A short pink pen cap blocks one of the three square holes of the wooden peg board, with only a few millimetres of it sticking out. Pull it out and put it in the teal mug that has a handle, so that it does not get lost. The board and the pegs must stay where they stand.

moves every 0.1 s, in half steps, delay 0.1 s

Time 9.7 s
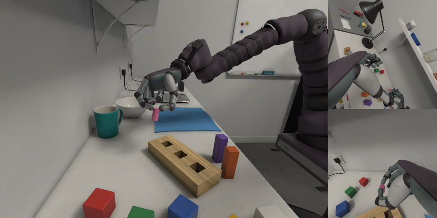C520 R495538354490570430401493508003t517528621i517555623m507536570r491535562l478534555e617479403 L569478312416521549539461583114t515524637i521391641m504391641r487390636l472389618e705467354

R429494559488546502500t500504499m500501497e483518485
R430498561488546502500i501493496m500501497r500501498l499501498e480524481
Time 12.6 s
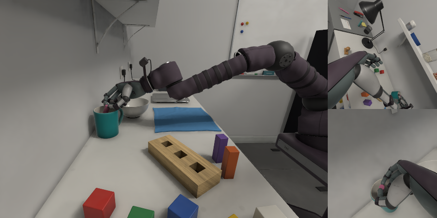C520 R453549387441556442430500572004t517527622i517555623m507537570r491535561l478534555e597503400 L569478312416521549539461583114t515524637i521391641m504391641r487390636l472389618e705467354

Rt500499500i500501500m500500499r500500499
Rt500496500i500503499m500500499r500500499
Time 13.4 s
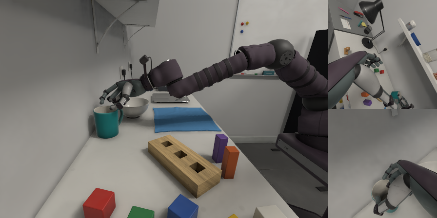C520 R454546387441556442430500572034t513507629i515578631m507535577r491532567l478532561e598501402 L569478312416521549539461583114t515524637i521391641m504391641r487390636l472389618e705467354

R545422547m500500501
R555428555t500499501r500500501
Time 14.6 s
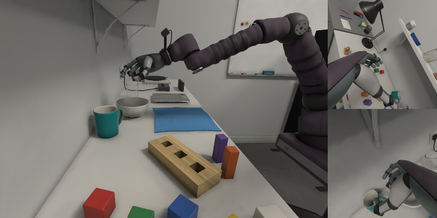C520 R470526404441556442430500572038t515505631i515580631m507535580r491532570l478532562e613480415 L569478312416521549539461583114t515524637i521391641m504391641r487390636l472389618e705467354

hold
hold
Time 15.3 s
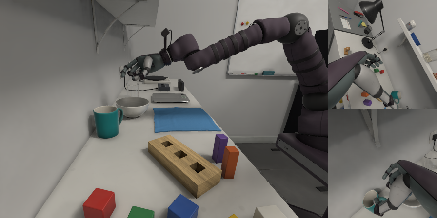C520 R470526404441556442430500572038t515505631i515580631m507535580r491532570l478532562e613480415 L569478312416521549539461583114t515524637i521391641m504391641r487390636l472389618e705467354

done
